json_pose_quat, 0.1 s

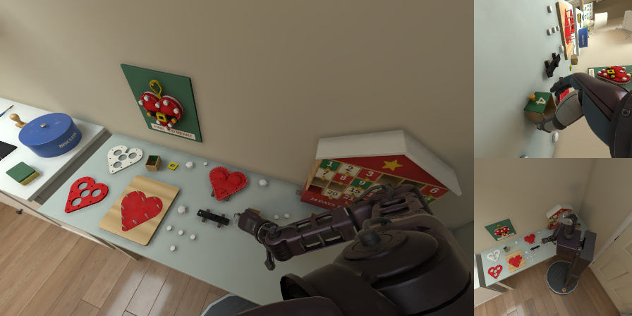R 348 -198 825, 40 -41 -82, 71 70 0, 58, tips 13 4 105, 20 75 105, 5 75 105, -8 34 55, -18 33 50. Base. Head -26 52. Camera 118 -36 1521, 56 -27 -78, -44 -90 0
{"arm": {"position": [0.348, -0.198, 0.825], "rotation": [0.277, 0.369, 0.879, -0.116], "gripper": 0.058, "thumb": [0.013, 0.004, 0.105], "index": [0.020, 0.075, 0.105], "middle": [0.005, 0.075, 0.105], "ring": [-0.008, 0.034, 0.055], "little": [-0.018, 0.033, 0.050]}, "base": [0.000, 0.000, 0.000], "head": [-0.451, 0.902]}

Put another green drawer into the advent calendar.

{"arm": {"position": [0.348, -0.198, 0.814], "gripper": 0.053, "thumb": [0.012, 0.007, 0.105], "index": [0.020, 0.073, 0.105], "middle": [0.005, 0.072, 0.105], "little": [-0.018, 0.033, 0.049]}, "head": [-0.449, 0.901]}
